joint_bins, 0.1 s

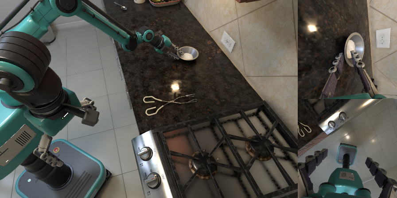R joints -28 23 96 0 90 28, 528 92 323, 0 0 -100, 0 -100 0, 116. L joints 58 62 140 15 44 -110, 499 841 36, 53 52 -67, 48 47 74, 24. Torso joints 259. Camera 789 11 753, -31 52 -80, 87 49 -2

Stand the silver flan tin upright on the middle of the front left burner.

128 128 128 128 128 128 255 128 128 128 128 128 128 1 128
